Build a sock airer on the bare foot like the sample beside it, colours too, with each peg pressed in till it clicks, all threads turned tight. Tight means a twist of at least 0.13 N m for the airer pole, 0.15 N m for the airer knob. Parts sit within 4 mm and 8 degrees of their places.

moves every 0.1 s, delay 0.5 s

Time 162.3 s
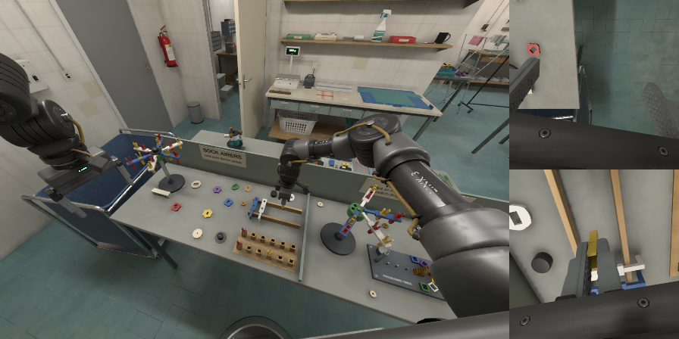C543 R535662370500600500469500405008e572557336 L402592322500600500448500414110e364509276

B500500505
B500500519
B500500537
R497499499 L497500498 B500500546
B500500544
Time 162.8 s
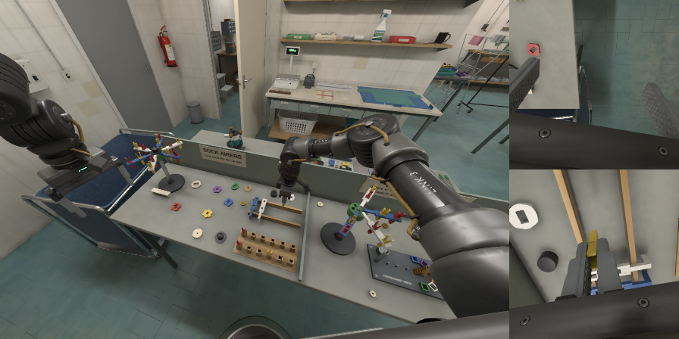C543 R535662370500600500469500405008e572557336 L402592322500600500448500414110e364509276

B500500530
R502500500
R506501501 L506499502
hold
hold
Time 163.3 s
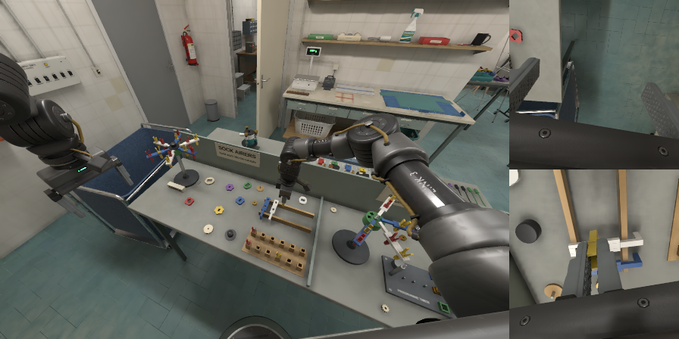C543 R535662370500600500469500405008e572557336 L402592322500600500448500414110e364509275

hold
hold
hold
hold
hold
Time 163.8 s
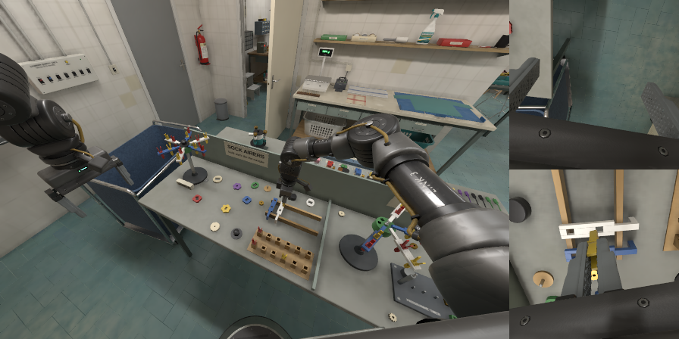C543 R535663370500600500469500405008e571557336 L402591322499600500448500414110e363509275

hold
R501501502500490500500
R500501505500478500500e499505500
R500502508500467500500e498509500
R502504510500459500500e496509500
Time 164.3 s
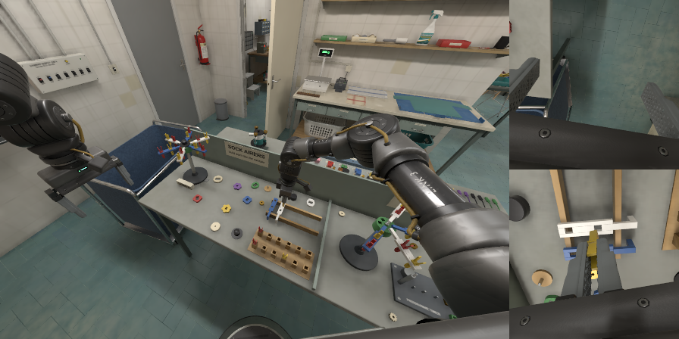C543 R535662370500600500469500405008e572557336 L402592322500600500448500414110e365509276

R502505511500455500500e492506500
R503504512501453500500e493505501
R502504511501454500500e494506500
R502504511500455500500e492508500
R501504509500461500500e492507500
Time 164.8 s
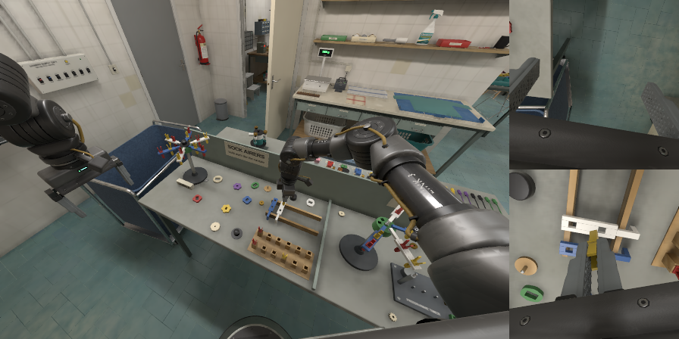C543 R536663373500600500504500400008e572559336 L402592322500600500448500414110e365509276

R502504507501469500500e495505501
R501506505501480500500e496507500
R501509502500489500500e496510499
R500508501e496509499
R500504500e500506499
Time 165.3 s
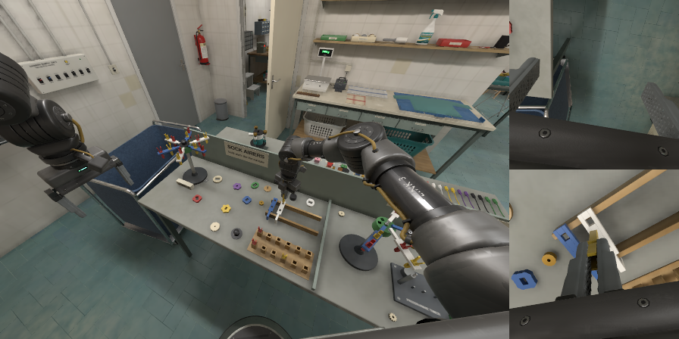C543 R537666379500600500579500438008e567563336 L402592322500600500448500414110e364509276

R500502500500500500500
hold
hold
hold
R501500499
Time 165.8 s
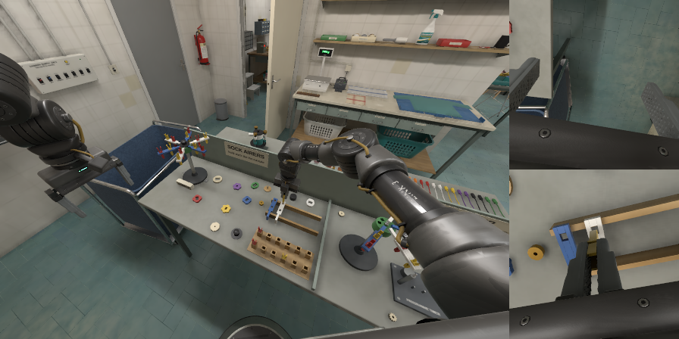C543 R537669381500600500590500456008e565567335 L402592322500600500448500414110e364509276

R501502499500499500500
R501504499
R500505499
R500505500
R500505500
R499505498
R498504496
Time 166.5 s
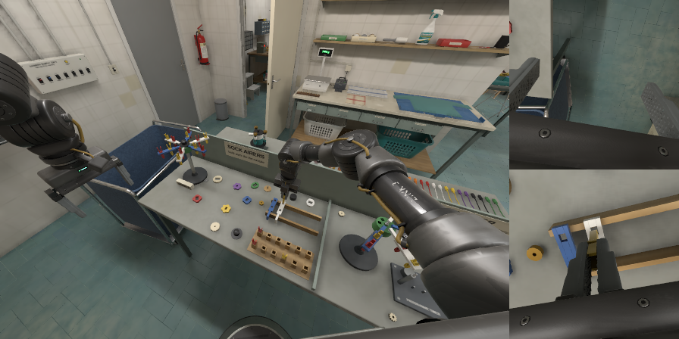C543 R537670380500600500590500456008e565568335 L402592322500600500448500414110e364509276

R498504496
R499505498
R500506499
R500506499
R500506500
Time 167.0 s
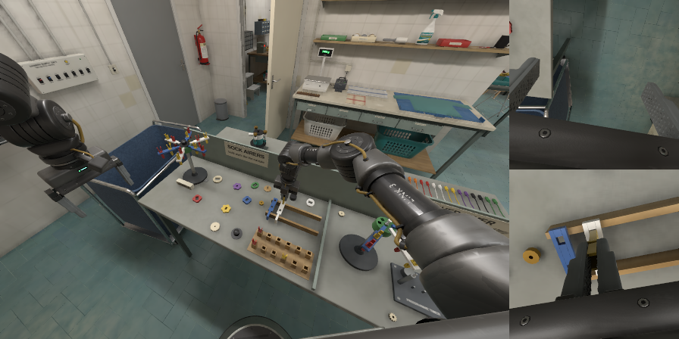C543 R537672380500600500590500456008e565569335 L402592322500600500448500414110e364509276

R500506500
R500507500
R500507500
R500507499
R500509499
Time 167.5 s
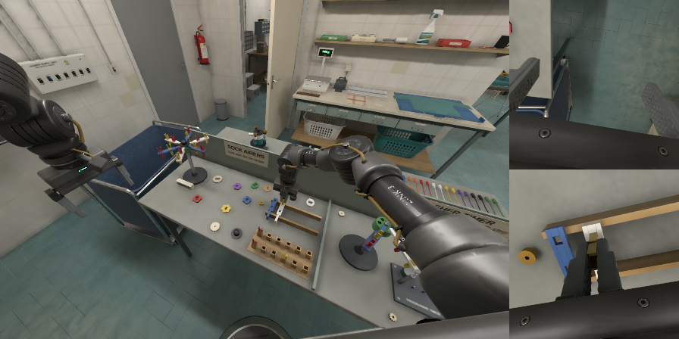C543 R537675379500600500590500456008e564571335 L402592322500600500448500414110e364509276

R500510500
R500510500
R500509500
R500509499
hold
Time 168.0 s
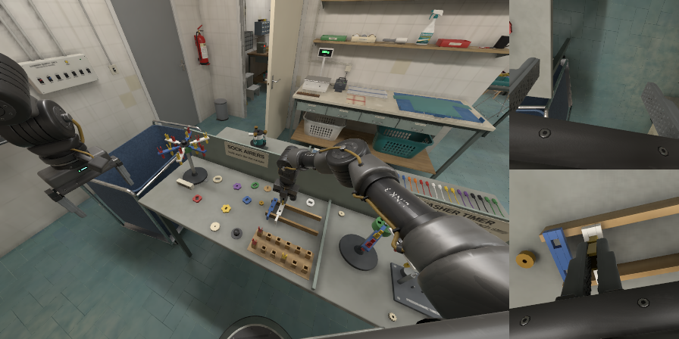C543 R537677379500600501590500456008e563573335 L402592322500600500448500414110e364509276

hold
hold
R500502500
R500501500500500500516
hold
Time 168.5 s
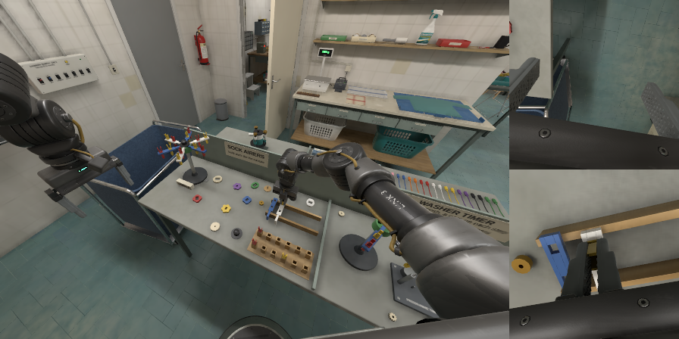C543 R537680379500600500590500456008e562576334 L402592322500600500448500414110e364509276

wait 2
R501495500
R501479500
R498463497500497500500
R488465486500483500500
R479478473499467500500
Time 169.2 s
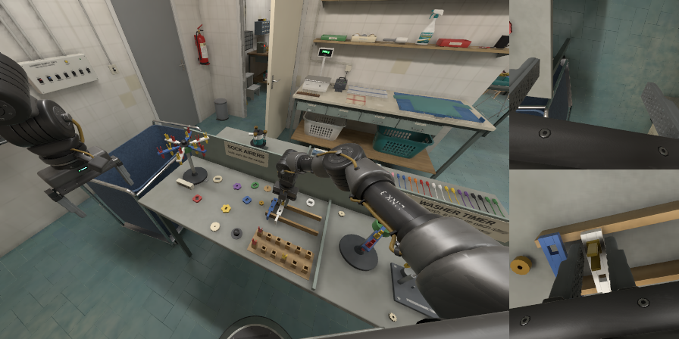C543 R537681379500600500590500456024e562576334 L402592322500600500448500414110e364509276

R472491465499458500500
R469497463500455500500
R469501462500455500500
R469502462499454500500e484495500
R470502462499454500500
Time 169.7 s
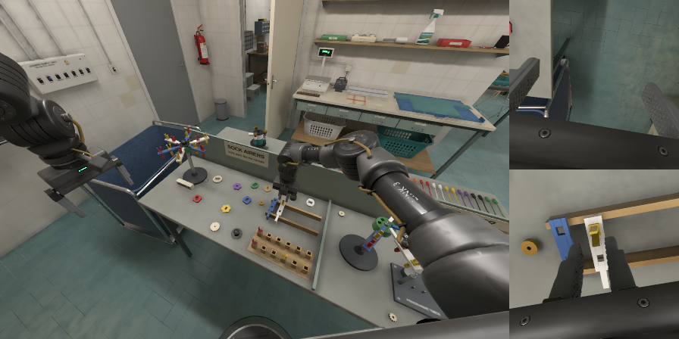C543 R533669375500600501596500471024e567564336 L402592322500600500448500414110e364509276

R471501464500456500500e482499499
R474501467500460500500e482502499
R478502472499467500500
R486505483499479500500
R493507492500489500500e494509499
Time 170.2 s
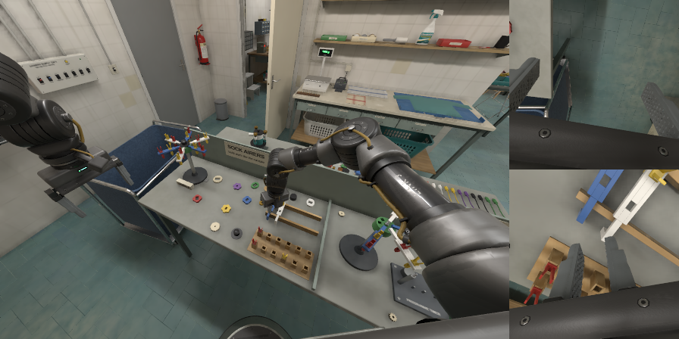C543 R518668356500600500586500550024e560559336 L402592322500600500448500414110e364509276

R498506497
hold
hold
hold
hold
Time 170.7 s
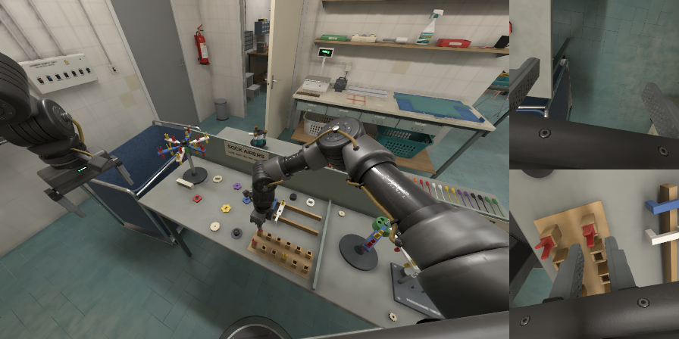C543 R507669343500600500547500588024e553559336 L402591322500600500448500414110e364508276

R499510500e503512498
R500519500e504523497
R501520500
R501515500
R499509500
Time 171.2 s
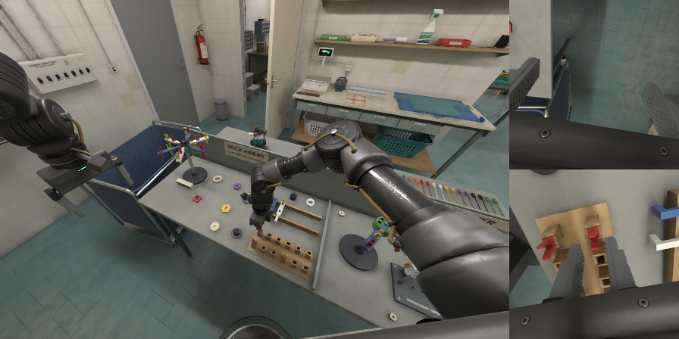C543 R506670342500600500544500590024e553561335 L402591322500600500448500414110e364508276

R499507499500500500476
hold
hold
R501500500
hold
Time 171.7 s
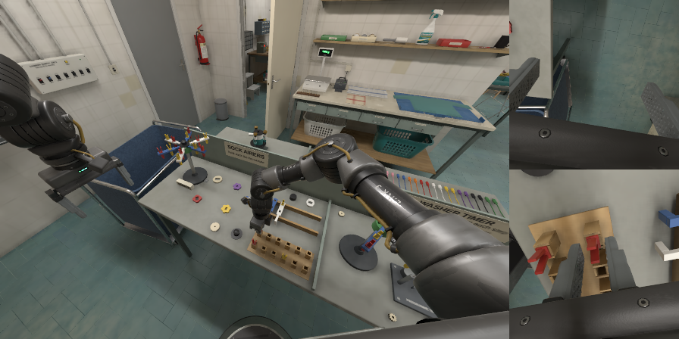C543 R506678342500600500544500590024e553570334 L402592322500600500448500414110e364509276

hold
R500499500
R500493500
R500484500
R500473500
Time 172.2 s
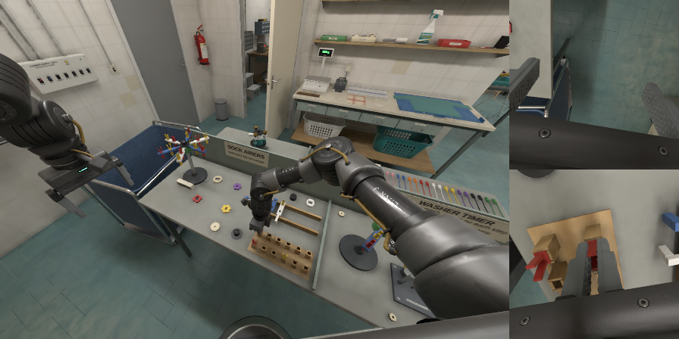C543 R506680342500600500544500590008e553571334 L402592322500600500448500414110e364509276

R502468501500503500500
R510472510500517500500
R519481519499533500500
R525491526499543500500
R526499528500546500500
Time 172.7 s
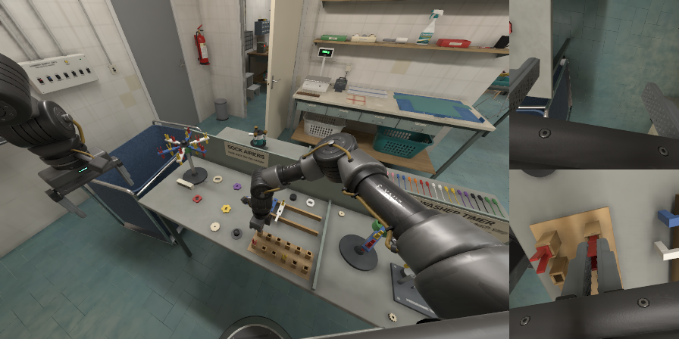C543 R506673342500600500544500590008e554566335 L402592322500600500448500414110e364509276

R526503528501547500500
R526503528501547500500
R526502527500546500500
R525502526500545500500
R522501523500539500500
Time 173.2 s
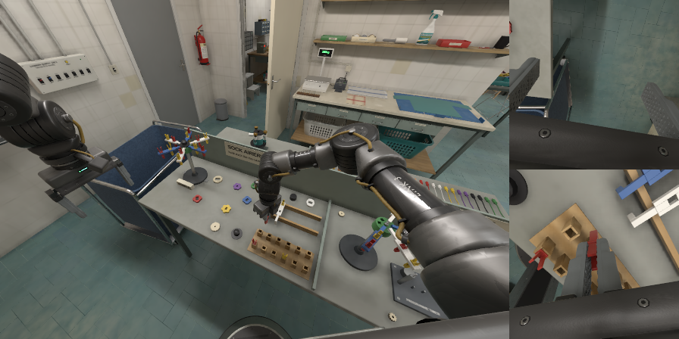C543 R515665352500600500585500552008e565564336 L402592322500600500448500414110e364509276

R517502518500531500500e504503500
R511505512500520500500e502503499
R505508506501510499500
R502508502
R500505500
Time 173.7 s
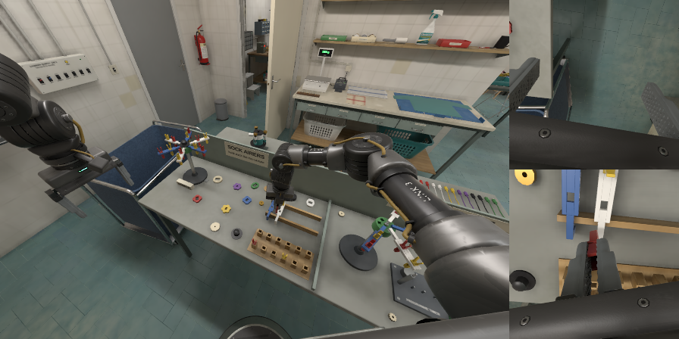C543 R528666366500600500597500475008e573569335 L402592322500600500448500414110e364509276

R500502499500500500500
hold
R501500500
hold
hold
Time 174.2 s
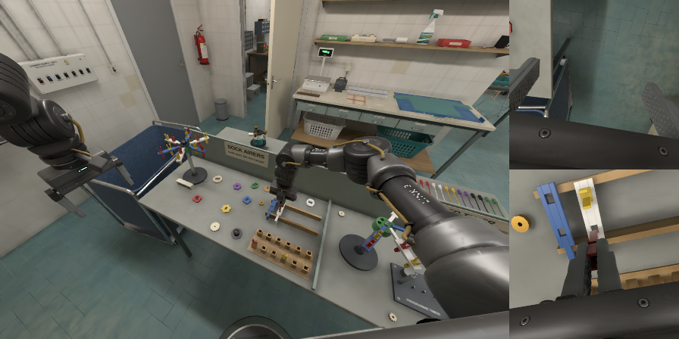C543 R532669369500600500590500456008e573571334 L402592322500600500448500414110e364509276

R500501500
R500502500
R501504500
R501505501
R500505500
R499505500
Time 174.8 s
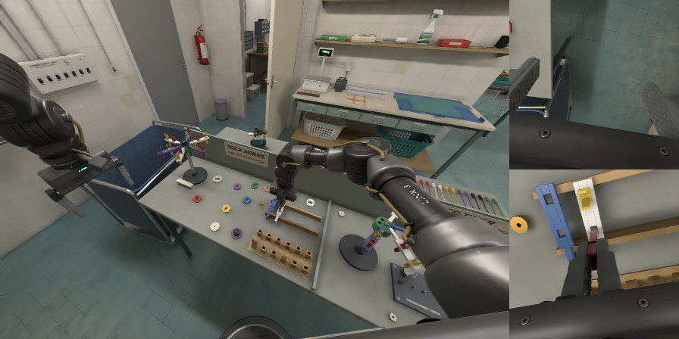C543 R532669369500600500590500456008e573571334 L402592322500600500448500414110e364509276

R500506500
R500506500
R500506500
R500506500
R500506500
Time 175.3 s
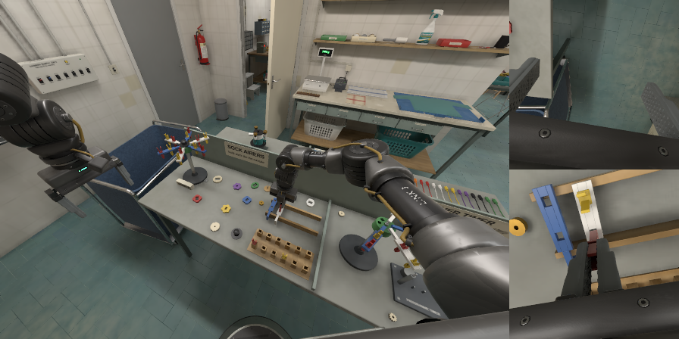C543 R532672369500600500590500456008e572573334 L402592322500600500448500414110e364509276

R500505500
R500506500
R500507500
R500507500
R500507500
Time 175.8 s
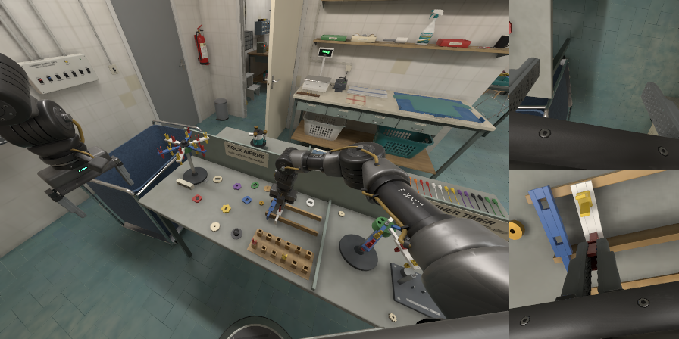C543 R532675369500600500590500456008e571575334 L402592322500600500448500414110e364509276

R500508499
R500508500
R500508500
R500508500
R500508499
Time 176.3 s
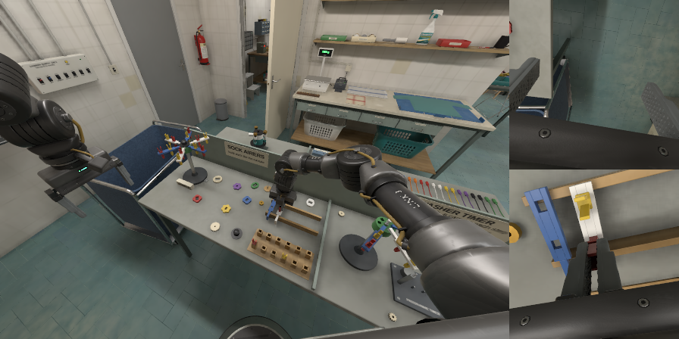C543 R532677369500600500590500456008e570577334 L402592322500600500448500414110e364509276

hold
hold
R500503500
R500496500
R500485500
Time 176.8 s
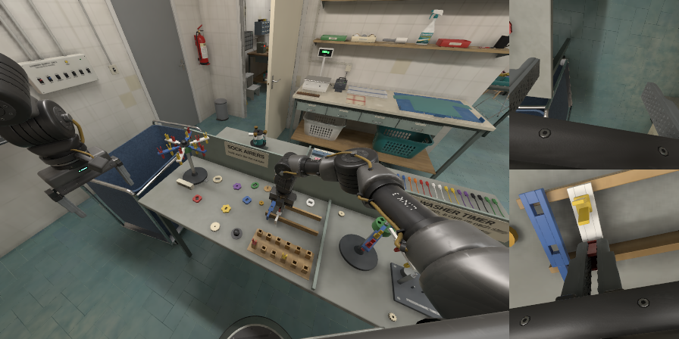C543 R532680369500600500590500456008e569579333 L402592322500600500448500414110e364509276

R500470500
R502460498500499500500
R507451493500495500500
R514447487499489500500
R524450478499480500500e540461497
R532457471499474500500e545461493
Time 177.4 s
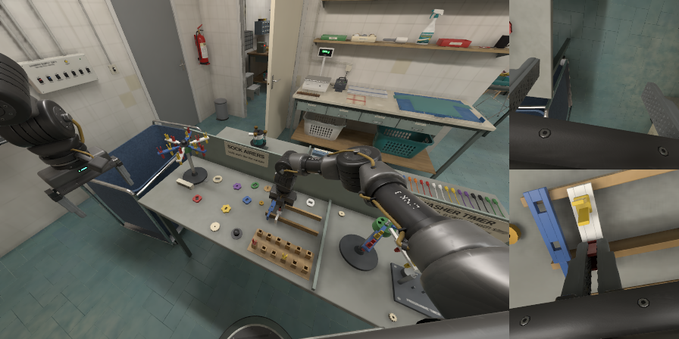C543 R532676369500600500590500456008e570577333 L402592322500600500448500414110e364509275

R537460467499471500500e546456488
R537461466499470500500e544459484
R537461465499469500500e544464480
R537461465499470500500e544469476
R537461466499470500500e539464473
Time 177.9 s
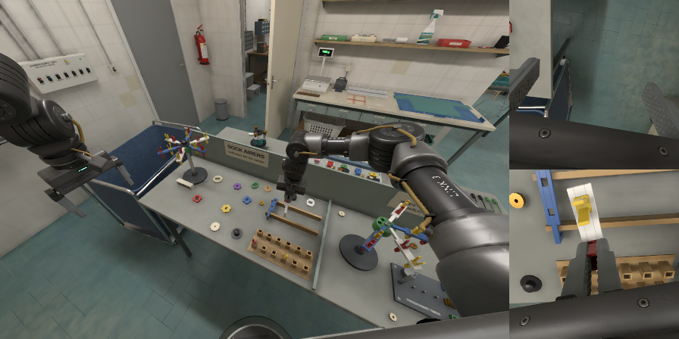C543 R541649361500600501598500481008e589556333 L402592322500600500448500414110e364509275

R538461466499469500500e537463469
R537461466499470500500e538468465
R536462466499470500500e538474462
R537463466499469499500e537473458
R537468466499470499500e534480457
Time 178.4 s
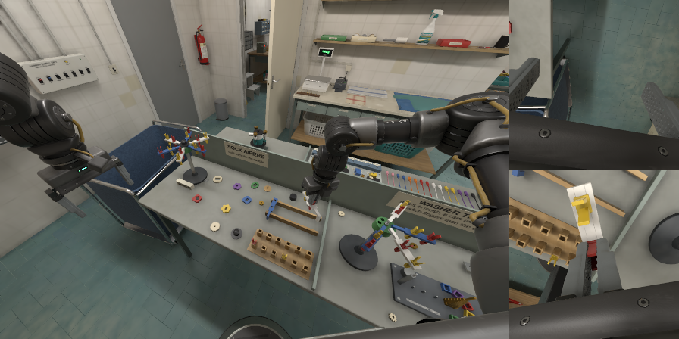C543 R557631345499600501596500528008e607541325 L402592322500600500448500414110e364509276

R533481469499474499500e532494462
R528495474499478500500e526506470
R521504482499484500500
R514507489500489500500
R507506494500494500500
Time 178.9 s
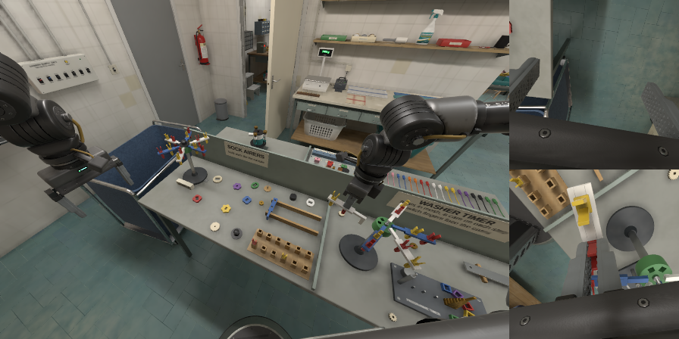C543 R576612328500600501568500574008e627524306 L402592322500600500448500414110e364509276

R503503497
hold
R500499499
hold
hold
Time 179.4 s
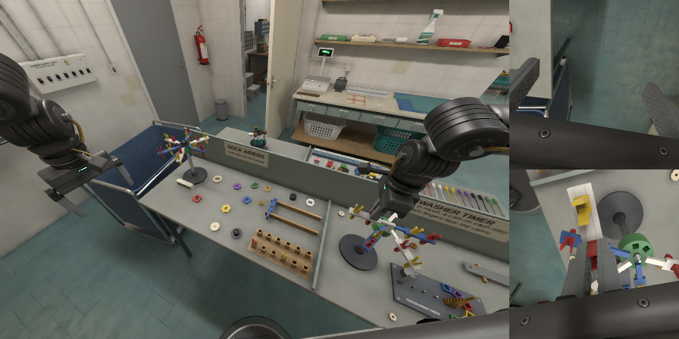C543 R587611317499600500542500591008e639526291 L402592322500600500448500414110e364509276

hold
R506501515
R513503529
R515511533
R514520530
R509522518
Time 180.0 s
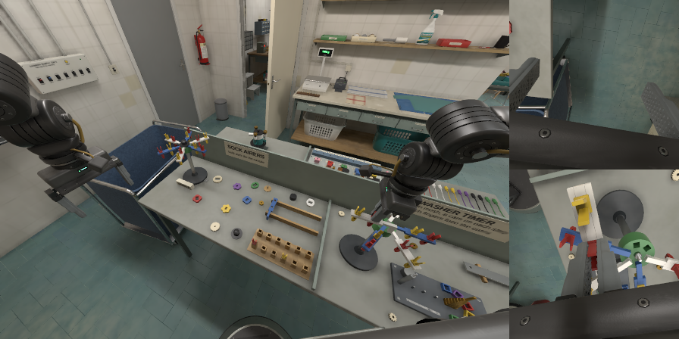C543 R588611317499600500541500591008e640527290 L402592322500600500448500414110e364509276

R503519506e497506506
R500513500
R499507499
R499502499500500500500
hold
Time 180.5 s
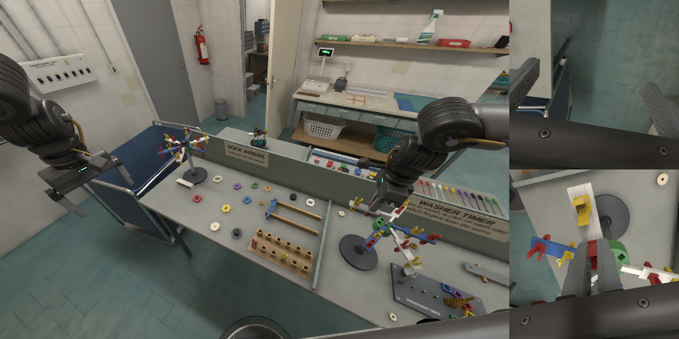C543 R593615329499600499541501591008e640530293 L402592322500600500448500414110e364509276

hold
hold
hold
hold
R500501500
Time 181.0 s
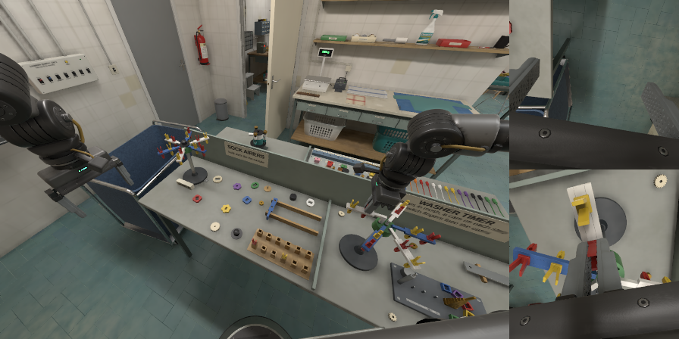C543 R594621331500600500541500591008e639532295 L402592322500600500448500414110e364509276

R500504500
R500506500
R500506500
R500506500
R500506499
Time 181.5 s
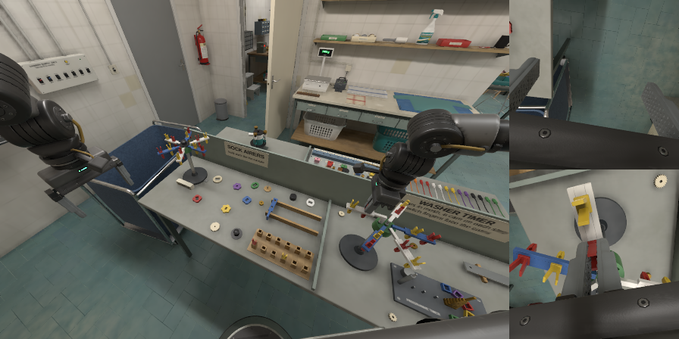C543 R594621330500600500541500591008e639532295 L402592322500600500448500414110e364509276

R500505499
R500505500
R500506500
R500506500
R500506500
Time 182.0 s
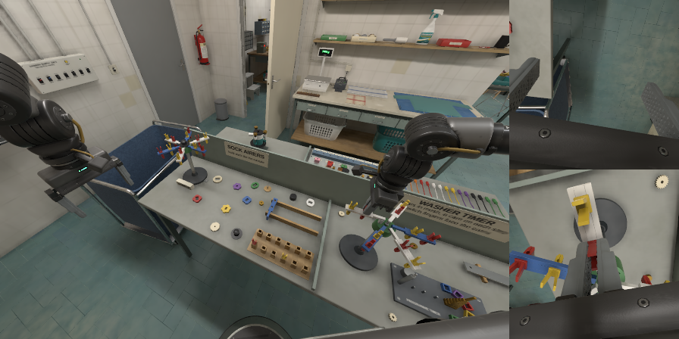C543 R594624331500600500541500591008e639534296 L402592322500600500448500414110e364509276

R500506500
R500505500
hold
hold
R501501499500500500516
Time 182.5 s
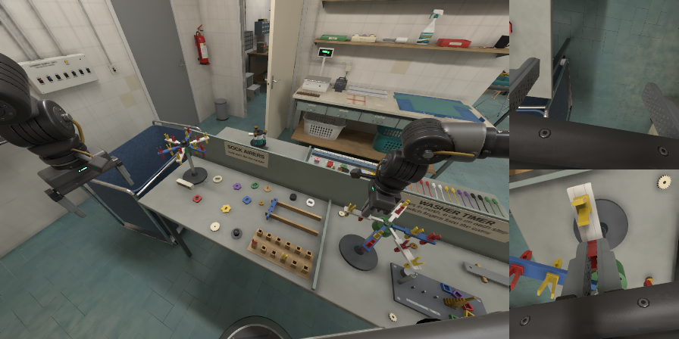C543 R594627330500600500541500591008e639535296 L402592322500600500448500414110e364509276

hold
hold
R500500500
hold
R499486500
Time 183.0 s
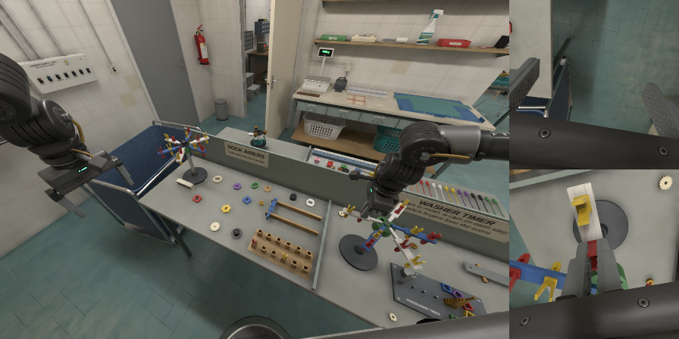C543 R594629331500600500541500591008e639536297 L402592322500600500448500414110e364509276

R499468500
R485463508
R466473519e470475526
R451486529
R443495533
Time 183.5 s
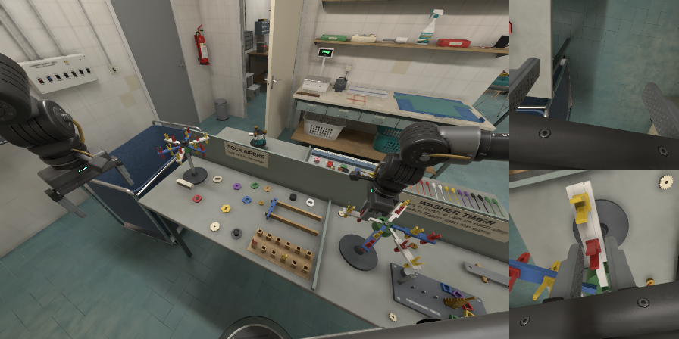C543 R594629330500600500541500591024e638536297 L402592322500600500448500414110e364509276

R441507527500501500500
R441516518500501500500
R445525504
R449533492e457517529
R450538486501501501500e456521526
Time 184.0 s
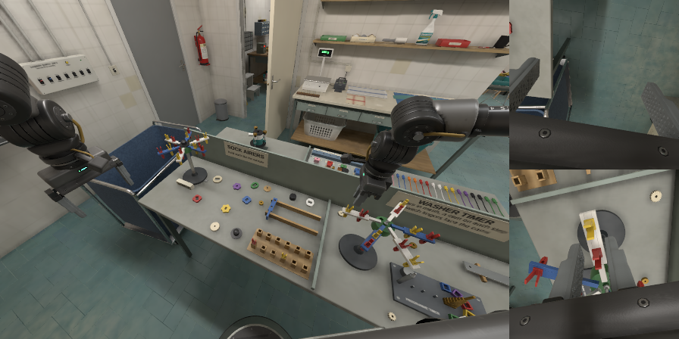C543 R580616339500600500541500591024e624525309 L402592322500600500448500414110e364509276

R451539485
R450540486
R451539486
R451540485
R452539485500501500500
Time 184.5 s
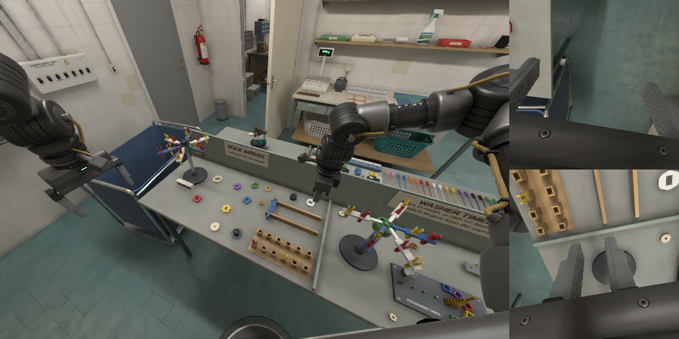C543 R551628344501600499542500591024e599532327 L402592322500600500448500414110e364509276

R451539485
R450539486
R454536487e450531498
R461531489e457526495
R473524492e470521495
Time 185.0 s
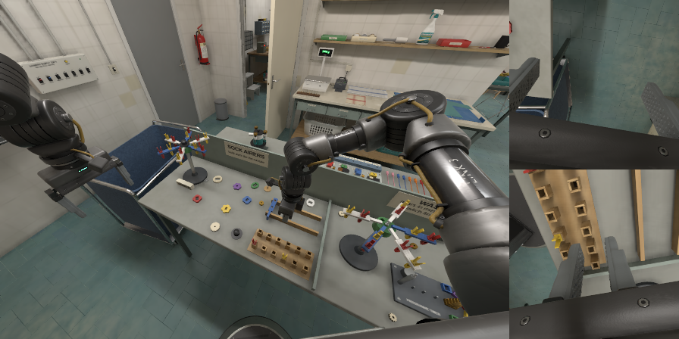C543 R525648336500600500543500590024e574549335 L402592322500600500448500414110e364509276

R486518495e485516496
R496510498e495509498
Re500501500
hold
hold
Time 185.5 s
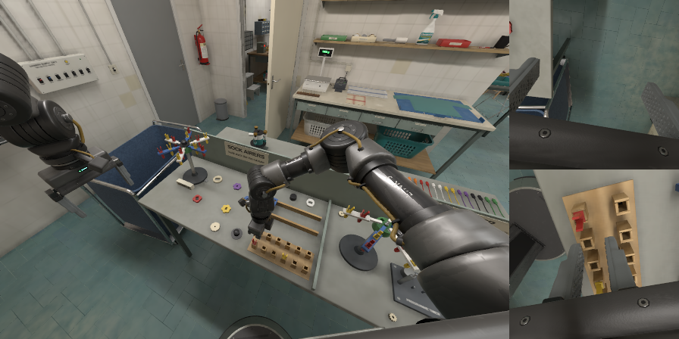C543 R502667330501600499544500590024e551565335 L402592322500600500448500414110e364509276

hold
R500510500
R500519500
R501520499
R500514500
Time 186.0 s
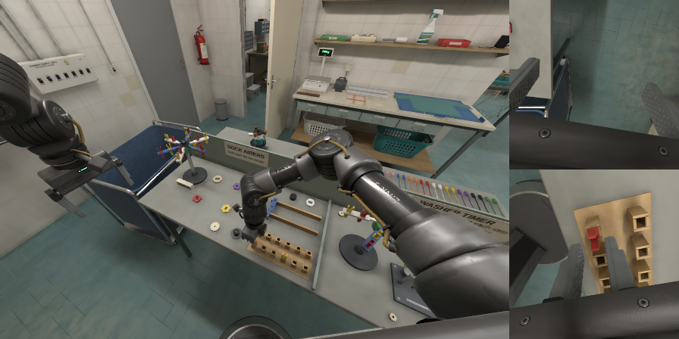C543 R500670329500600500544500590024e549566335 L402591322500600500448500414110e364508276

R500510500
R500507500500501500476
hold
hold
hold
